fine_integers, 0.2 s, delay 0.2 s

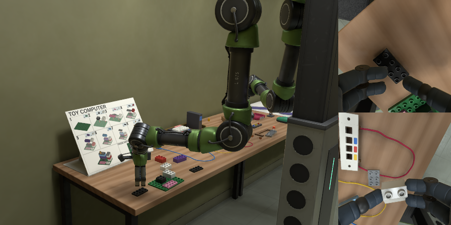R 451 -496 123, -7 -4 -100, -89 -45 8, 26, tips 0 -22 129, 12 22 130, -12 21 130. L 442 280 38, 0 0 -100, 75 -66 0, 20, tips 0 19 129, 12 -17 130, -12 -18 130. Base. Camera -494 1161 672, 64 -72 -26, -74 -67 2
45098,-49647,12310,26140,-16041,-578,2598,0,-2171,12868,1151,2161,13044,-1152,2113,13024,44198,27957,3786,-28616,-12898,-15,1961,0,1904,12935,1152,-1731,13004,-1152,-1803,13035,0,0,0

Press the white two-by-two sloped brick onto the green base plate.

44360,-41130,12971,29736,-7288,-319,1110,0,-1337,12495,1151,1383,12748,-1152,1479,12808,44204,27969,3781,-28616,-12899,-19,1940,0,1905,12923,1151,-1707,13018,-1152,-1750,13047,9,-5,0
